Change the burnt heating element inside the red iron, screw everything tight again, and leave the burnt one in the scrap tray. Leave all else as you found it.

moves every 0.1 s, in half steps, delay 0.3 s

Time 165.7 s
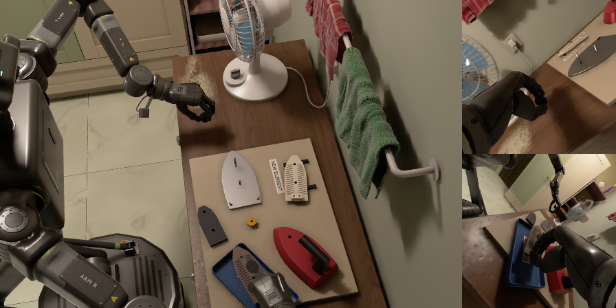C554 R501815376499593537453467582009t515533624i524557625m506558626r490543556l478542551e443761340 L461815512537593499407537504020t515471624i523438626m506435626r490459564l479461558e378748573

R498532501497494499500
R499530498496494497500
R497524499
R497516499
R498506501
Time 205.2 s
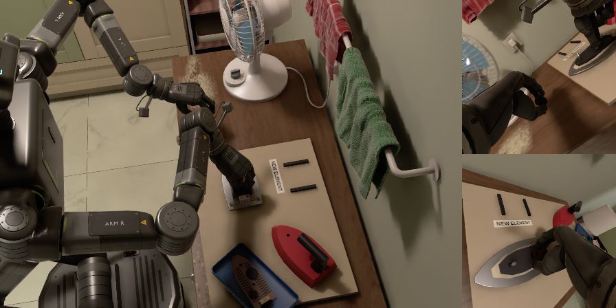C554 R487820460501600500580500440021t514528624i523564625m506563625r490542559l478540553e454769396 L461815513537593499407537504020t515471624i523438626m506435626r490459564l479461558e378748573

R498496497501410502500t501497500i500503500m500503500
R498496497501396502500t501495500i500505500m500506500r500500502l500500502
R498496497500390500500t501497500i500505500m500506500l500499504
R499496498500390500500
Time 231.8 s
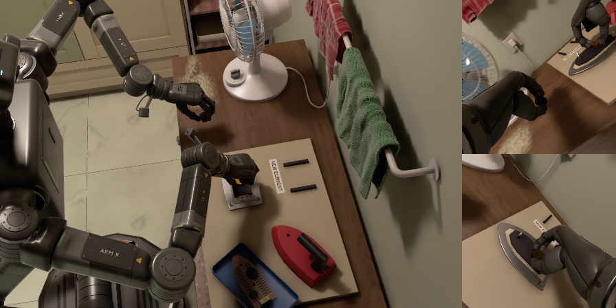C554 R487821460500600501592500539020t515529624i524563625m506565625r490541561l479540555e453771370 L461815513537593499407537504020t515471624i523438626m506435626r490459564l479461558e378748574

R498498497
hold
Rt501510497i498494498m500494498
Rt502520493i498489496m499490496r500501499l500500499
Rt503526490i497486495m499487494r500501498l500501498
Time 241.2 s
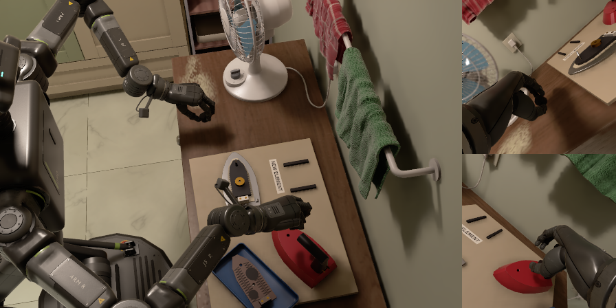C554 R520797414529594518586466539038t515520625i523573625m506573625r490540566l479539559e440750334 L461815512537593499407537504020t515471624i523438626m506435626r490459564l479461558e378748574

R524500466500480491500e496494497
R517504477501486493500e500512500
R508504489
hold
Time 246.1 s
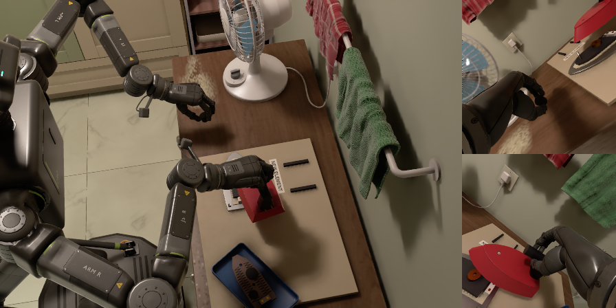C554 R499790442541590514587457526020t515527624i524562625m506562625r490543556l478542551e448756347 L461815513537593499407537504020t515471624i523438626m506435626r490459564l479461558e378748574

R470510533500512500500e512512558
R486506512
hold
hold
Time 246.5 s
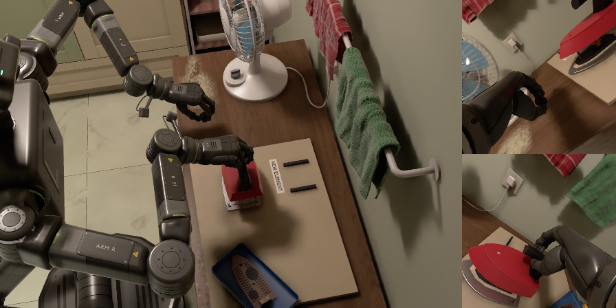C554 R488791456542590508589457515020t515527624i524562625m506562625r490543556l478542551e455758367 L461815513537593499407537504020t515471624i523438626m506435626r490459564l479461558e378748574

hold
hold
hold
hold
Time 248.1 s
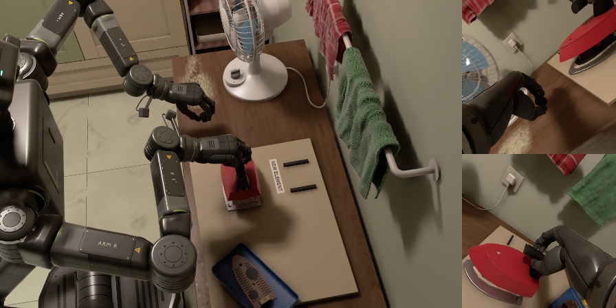C554 R487793456542591505590458513020t515527624i524562625m506562625r490543556l478542551e455759371 L461815513537593499407537504020t515471624i523438626m506435626r490459564l479461558e378748574

R498520497
R498514497
R497512499e501500502
R497508499
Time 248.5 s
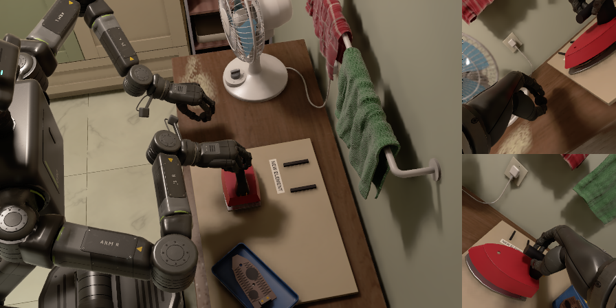C554 R488799457542591503590458513020t515527624i524562625m506562625r490543556l478542551e455763373 L461815513537593499407537504020t515471624i523438626m506435626r490459564l479461558e378748574

R499508498
R498508497
R498510497
hold
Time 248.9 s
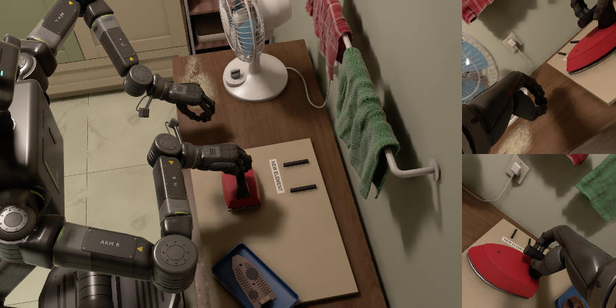C554 R487802457542591503590458513020t515527624i524562625m506562625r490543556l478542551e455764373 L461815513537593499407537504020t515471624i523438626m506435626r490459564l479461558e378748574

hold
hold
hold
hold
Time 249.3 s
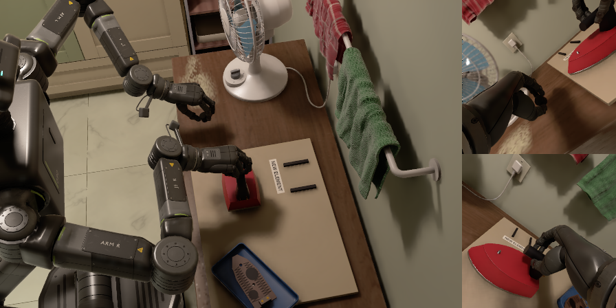C554 R487804457542591503590458513020t515527624i524562625m506562625r490543556l478542551e455765373 L461815513537593499407537504020t515471624i523438626m506435626r490459564l479461558e378748574

R498498497t500509498i499496499m500496498
Rt501500500i500499500m500499500
Rt500499500i500501500m500501500
Rt500499500i500502500m500502500
Rt500499500i500503500m500503500
Rt500498500i500503500m500503500
R499498498t500493500i500509500m500509500r500498503l500499503
Rt500495500r500499503
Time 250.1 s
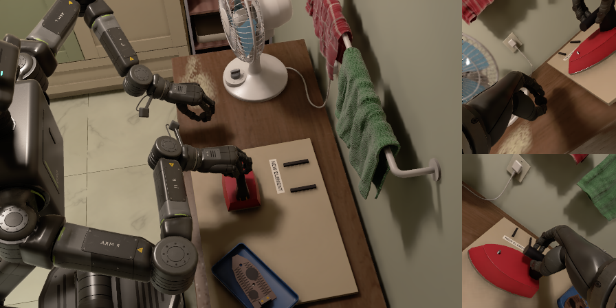C554 R487804457542591503590458513024t515525625i524564625m506564625r490543556l478542551e455765373 L461815513537593499407537504020t515471624i523438626m506435626r490459564l479461558e378748574

Rt500498500r500498506l501498506
R498496497r500499504l500499504
R498486497l500500503
R498470497t500499500i500501500m500501500r500500502l500500502
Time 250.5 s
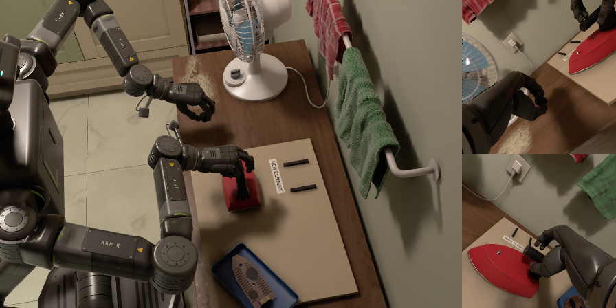C554 R487804457542591503590458513038t515520625i524572625m506573625r490542559l478541553e455765373 L461815513537593499407537504020t515471624i523438626m506435626r490459564l479461558e378748574

R499458498t500494500i500507500m500507500r500500502
R498452497500498500500t500488500i500512500m500512500r500500502
R499450482501490502500t500484500i500516500m500516500r500500502l501500501e499468470 L507494487499498503500
R504448461501482502500t500485500i500514500m500514500e492462436 L517490472499494507500
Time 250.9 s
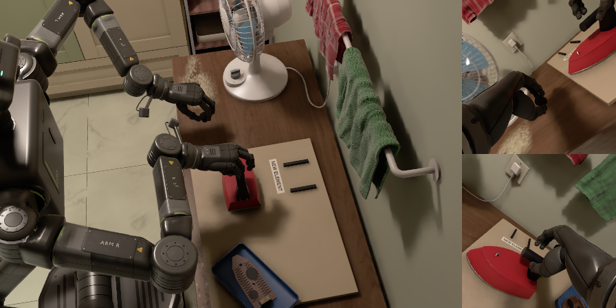C554 R487800457542591503590458513039t515520625i524574625m506574625r490541563l478540558e455764373 L461815513537593499407537504020t515471624i523438626m506435626r490459564l479461558e378748574

R509460435499472503500l500500501e476464396 L530484451500488512500
R513474413500466504500r500499501 L539482435498482517500
R515488400502462503500 L550480422498480522500
R514498398502460503500 L555478414498478524500m500502499r500500499e621464418
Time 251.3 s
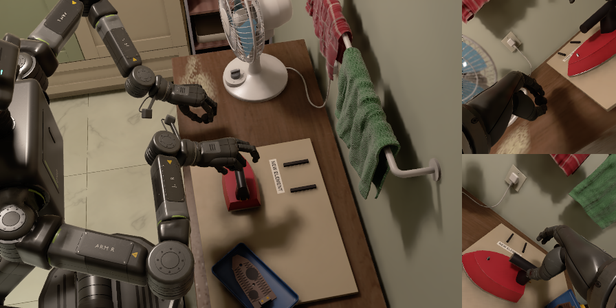C554 R488791452541591506589459521075t515502625i524592626m506592625r490541565l479539559e455758366 L463815510534594499406534501020t515471624i523438626m506435626r490459564l479461558e382747572

R512508404500462504500 L558476410499476526500e616462408
R512512411500464504500 L555480410497476527500t500497500e603470401
R509518431502470503500 L552486416498478524500t500496499i500501499l500499499e586482404
R507518455503478501500 L546490426497480520500e567490412
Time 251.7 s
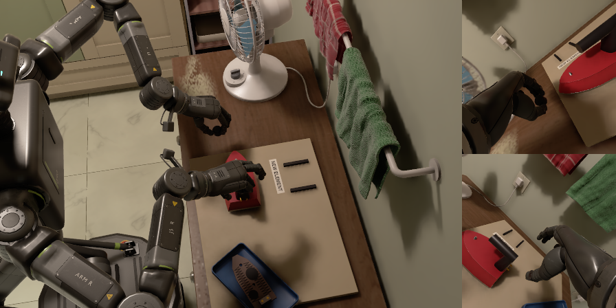C554 R491790434535592516581461543079t515499625i524594625m506594625r490540566l478539559e443754339 L473811494520598501403520487020t515471624i523438626m506435625r490459564l479461558e404742560

R502516478503488501500 L533500445497484515500t500497499r500500499e549502429
L522508465497490511500t500495499i500502500m500503499e532506450
L509510483498494505500t500491498i500504499m500505498r500500498l501500498
Lt501488498i499505499m500506498r500500497
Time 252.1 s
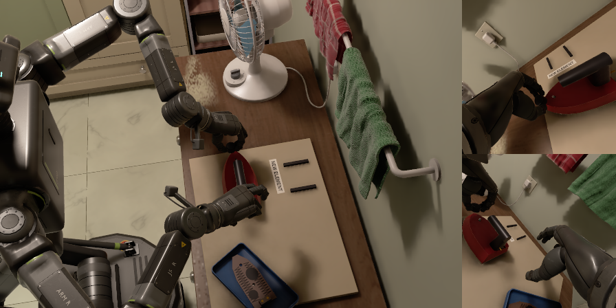C554 R493793421530593523573462557079t515499625i524594625m506594625r490540566l478539559e430752324 L483809478503600501404503472019t515471624i523438625m506435625r490459563l478460557e422738541

L498498501t501491498l501499498
Lt500493498i499503499m500504498r500500497l500499498
Lt500495499i500502499m500503499l500500498
Lt500496499r499499499l500500499
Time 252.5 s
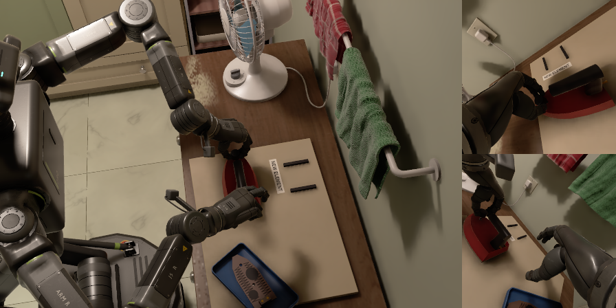C554 R493794421529592524572462558079t515499625i524594625m506594625r490540566l478539559e429752323 L485811474499600501405500469018t515470624i524438625m506435625r490459560l479460555e426738534

Lt500497500i500501500
Lm500502499r500500502l500500501
Lt500497499l500501502
Lt500497499i500501500r500500503l501501502
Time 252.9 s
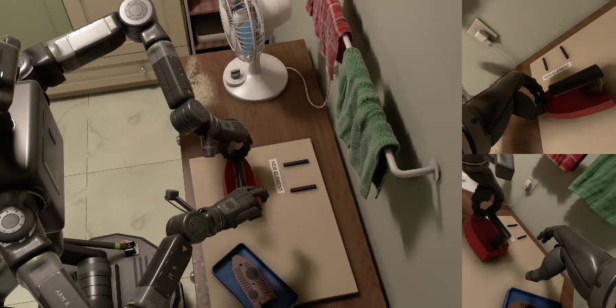C554 R493794421529592524572462558079t515499625i524594625m506594625r490540566l478539559e429752323 L485811474500600501405500469019t515471624i524438625m506435625r490459558l479460553e426738534

Lt500498499m500502500l501500502
Lm500501500r500500502
Ll500500502
R496498505 L497498504r500501501
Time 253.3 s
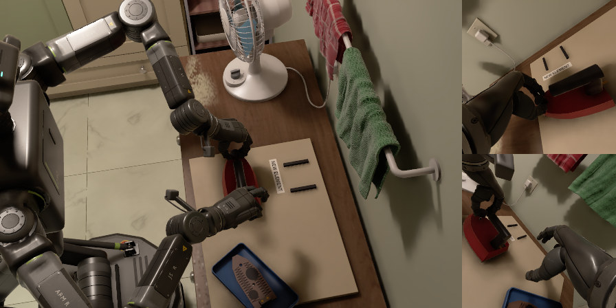C554 R493794421529592524572462558079t515499625i524594625m506594625r490540566l478539559e429752323 L485811474500600501405500469019t515471625i524438625m506435625r490459561l479460555e426738534

R497498506 Li500500499r500500501
L497498504r500500501
R497498504
Lt501494499i499502500m500503499
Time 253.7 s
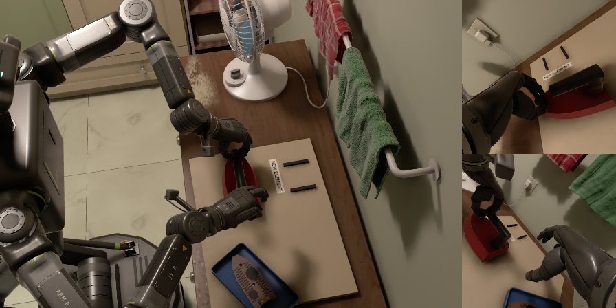C554 R493794421529592524572462558079t515499625i524594625m506594625r490540566l478539559e429752323 L485811474500600501405500469020t515471624i524438625m506435625r490459563l479460557e426738534

Lt501490497i499504499m500505498r500500498l500500498
Lt501488497i499505499m500506498r500500497
L497502502t501490498l501499498
L497506499t501492498r500500497l501499498
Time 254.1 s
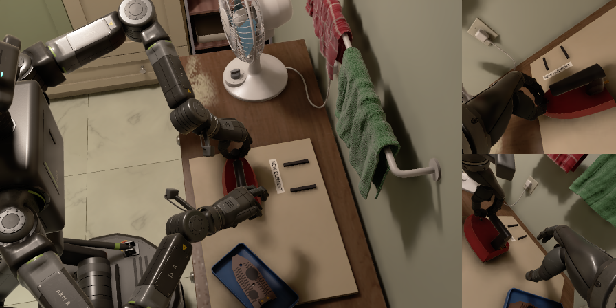C554 R493794421529592524572462558079t515499625i524594625m506594625r490540566l478539559e429752323 L485811475500600501405500469019t515470624i524438625m506435625r490459563l479460557e426738534

L497508499t500493498i500504499m500505498l501499498
L498508501t500494499i500502500m500504499r500499497l500500498
L497508502t500496499m500503499r500499499
L497508502t500497499i499501499m500502499
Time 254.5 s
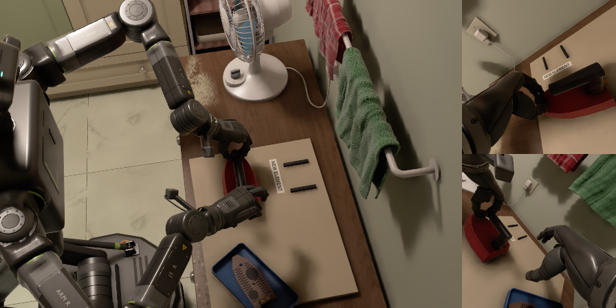C554 R493794421529592524572462558079t515499625i524594625m506594625r490540566l478539559e429752323 L485812474500600501405500469018t515470624i524438625m506435625r490459560l479459554e426739534

Li499501499r499500502l500500501
Lt500497500r500500503l500501502
Lt500495499l500501502
Lt501490498i500503500m500504499r500500501
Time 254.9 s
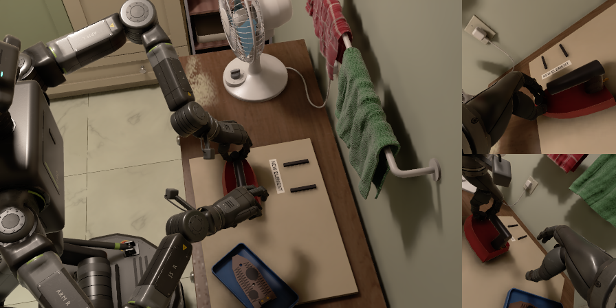C554 R493794421529592524572462558079t515499625i524594625m506594625r490540566l478539559e429752323 L485813474500600501405500469019t515471624i524438625m506435625r490458558l479459553e426740534

Lm500505499r500499498l500499498
L498498501t500492498l501499498
L498496501t500494499m500504499r500499497l501499498
L500494500t500496499i500502499m499503499
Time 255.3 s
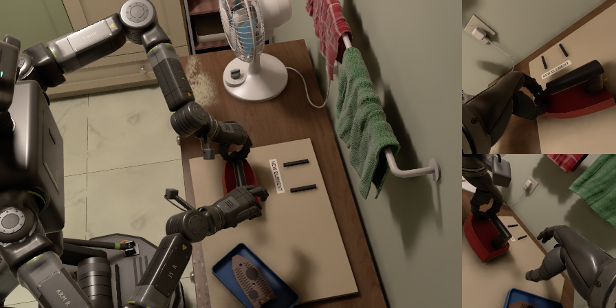C554 R493794421529592524572462558079t515499625i524594625m506594625r490540566l478539559e429752323 L485813474500600501405500469018t515470624i524438625m507435625r490459561l478460555e426740534

L501494497t500497499r500501500l500500501
L501494497i500501499m500502499r500501502
Lt500497499r500501503l500501502
Li499500500l500501502
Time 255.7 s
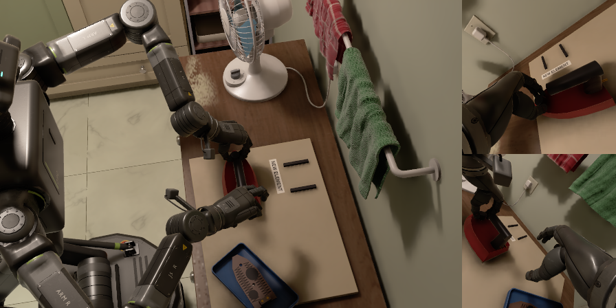C554 R493794421529592524572462558079t515499625i524594625m506594625r490540566l478539559e429752323 L485813474499600501405500469019t515471625i524438625m506435625r490457558l479459553e427740534

Lt500495499i499501500
Lt500492499i499503500m500504499
Lt500492498r499499498l500499498
Ll501499498
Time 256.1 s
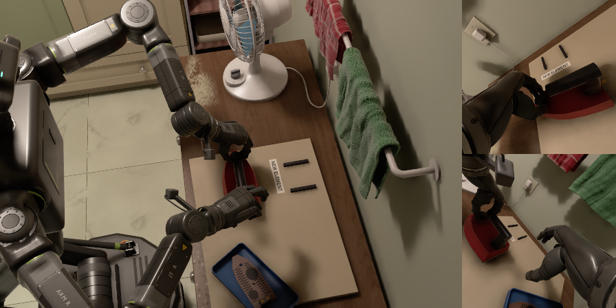C554 R493794421529592524572462558079t515499625i524594625m506594625r490540566l478539559e429752323 L485813474500600501405500469019t515471624i524438625m506435625r490459561l478460555e427740533

Lt500495499i500502499r500499498
Lt500496499m500503499r500500499
Lt500497499i500501499r500501501l500500501
Lt500497499m500502499
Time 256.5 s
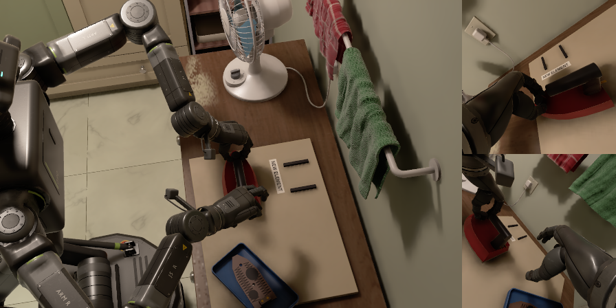C554 R493794421529592524572462558079t515499625i524594625m506594625r490540566l478539559e429752323 L485813474500600501405500469018t515470624i523438626m507435625r490458559l479459554e427740534

Lt500498499r500501502l500501502
L498500501t501496499i500501500r500500502
L497502502t501493499i500502500m499504499r500500501
L497506502t501488497i499504499m499506498r500499498l500499498
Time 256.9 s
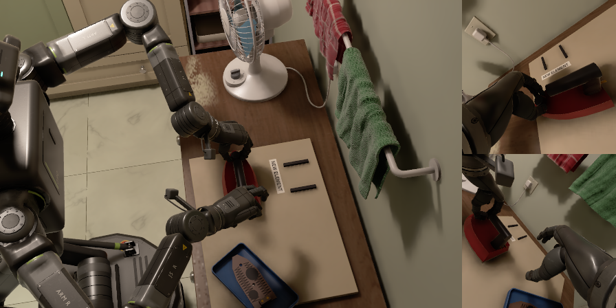C554 R493794421529592524572462558079t515499625i524594625m506594625r490540566l478539559e429752323 L485813474500600501405500469019t515471624i524438625m507435625r490459560l478459554e427740534

L497508504i499505499l501499498
L499508503t500492498i499504499m500505498r500499497l501499498
L498506501t500494499i500503499m500504499r500499497l500499498
L499502503502500499500t499496499i500502499m500503499r500500499
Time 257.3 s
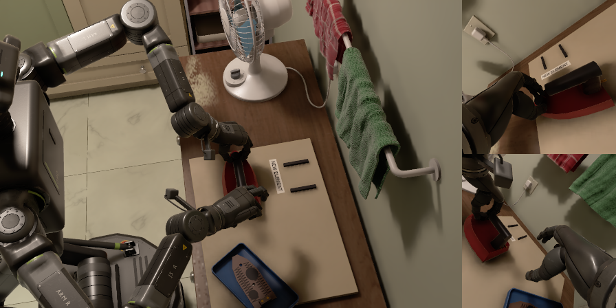C554 R493794421529592524572462558079t515499625i524594625m506594625r490540566l478539559e429752323 L485814474500600501405500469018t515470624i524438625m506435625r490458560l478460554e427740534

Lt499496499i500501500m500502500l500500501
Lt499497499m500501500r500501502l501501502
Li499500500r500501503l501501502
Lt499497500r500501503l501501502
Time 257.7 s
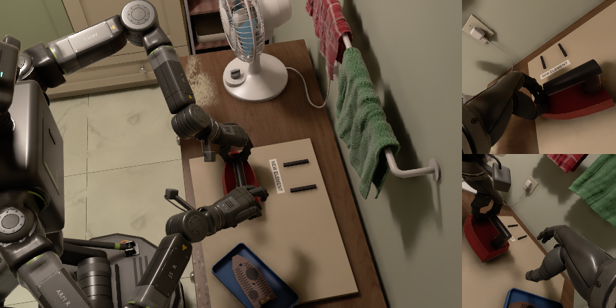C554 R493794421529592524572462558079t515499625i524594625m506594625r490540566l478539559e429752323 L485815474500600501405500469018t516471624i524438625m506436625r490458558l478459552e427741533

Ll500501502
Li500501500r500500502
L497500502500516500500t499497499l500500501
L497500502500540500500
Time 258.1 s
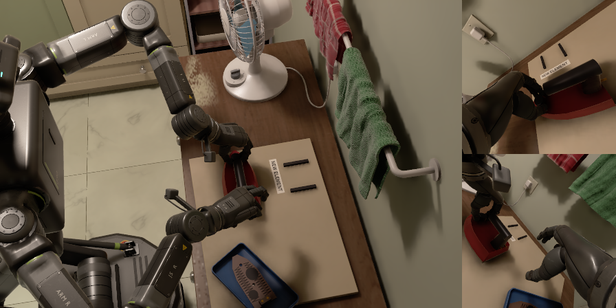C554 R493794421529592524572462558079t515499625i524594625m506594625r490540566l478539559e429752323 L485815474500600501405500469019t515471625i523438625m506436625r490459561l479460555e427741533

L497500502500564500500r500500501e473488542
L494500501498582501500l500500501
L494498501498586501500m501500500
L495498503499578498500t499498500
L497496504499554498500t500499500i500501500m500501500e486490517
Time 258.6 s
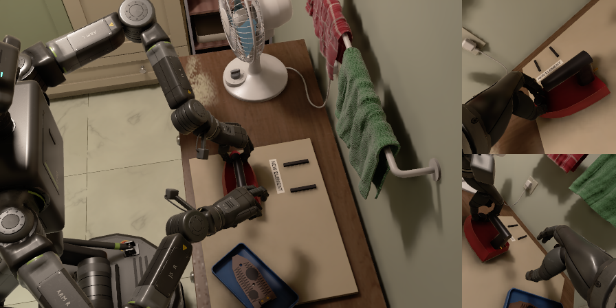C554 R493794421529592524572462558079t515499625i524594625m506594625r490540566l478539559e429752323 L485815474500600502400500492019t516471625i523438625m506436625r490459563l479460556e424741538

L498494505497526499500t500501500i500501500m499501500l500500499
L498494505498490501500i500499500m499500500
L498494505498456501500t500502500i500499500m500498500
L499494503500426500500t500503500i499498500e521504472
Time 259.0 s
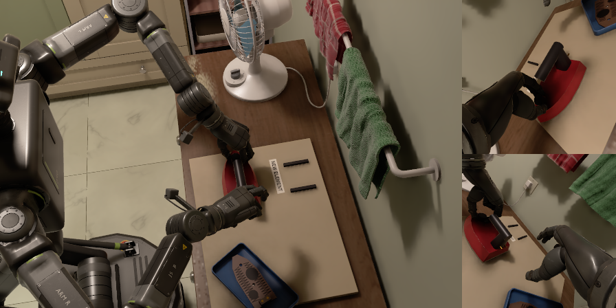C554 R493794421529593524572462558079t515499625i524594625m506594625r490540566l478539559e429752323 L484815474501600501409500542020t516471625i524437626m507435626r490459563l478460557e419739545

L498494501500404500500t500504500i499497500m500497500
L497494499500392500500t500505500i499493499m500495500r500500501l500500501e544504432
L497496499499390498500i500494499r500500502l500500502
L500498500502390499500i501497500l501501502e544512416
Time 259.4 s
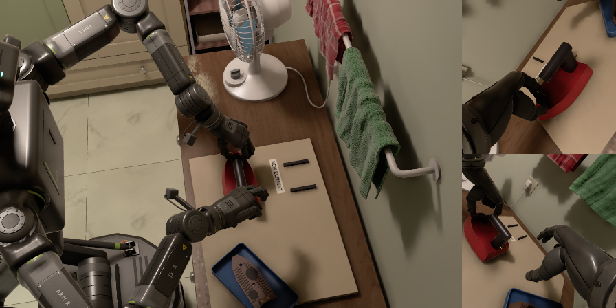C554 R493794421529592524572462558079t515499625i524594625m506594625r490540566l478539559e429752323 L485814475499600500402499519024t516473625i524434626m506433626r490459563l478460556e421739543

L497500499500388500500t499498500m500502500r500501502l501501502
L497500499500396500500t499493500i500505500m500506500
L496502500500414500500i500506500l500500501e524520432
L497500502501442502500t500495500i500506500m500505500
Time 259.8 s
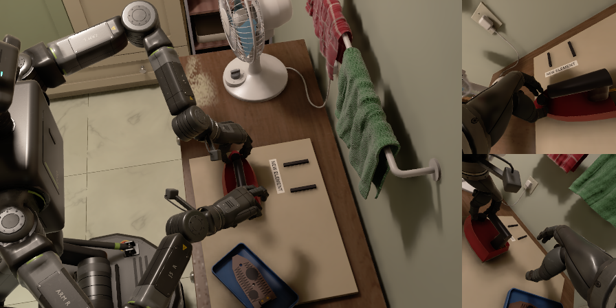C554 R493794421529592524572462558079t515499625i524594625m506594625r490540566l478539559e429752323 L485814475500600500415500447035t516478625i523428625m506428626r490459565l478461558e429741529

L497498502501472502500t501498499i500501499m500501499
L498500501500492500500t501494498i500501499m500502498r500499498l500499498
Lt501498500i500502500m500501500r499500500l500499500
L499498503500518500500t501496499i500502500m500502500
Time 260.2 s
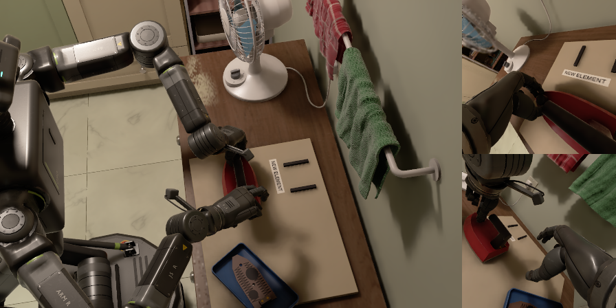C554 R493794421529592524572462558079t515499625i524594625m506594625r490540566l478539559e429752324 L485814475500600500460500408023t514473625i524434626m506434626r490460566l479461560e434745516

L499498503500548500500t502494499i500503500m500503500r500500498l501500498
L499498503500578500500
L499498503500600500500t501493498r500500497e471476576
L499498503500614500500r500500497l500500498
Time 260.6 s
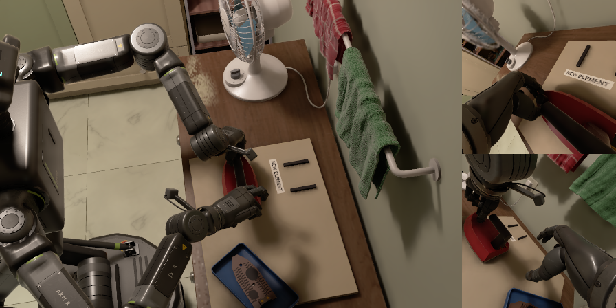C554 R493794421529592524572462558079t515499625i524594625m506594625r490540566l478539559e429752324 L484815474499600500460500408021t514472624i524435625m506436625r490460566l478460559e434745516

L498500501500618500500t499493498l500500498e454480590
L498500501498618501500r500500497l500500498
L497500502498618501500t499494499r500499498l500499498e453488572
L497500502497608499500
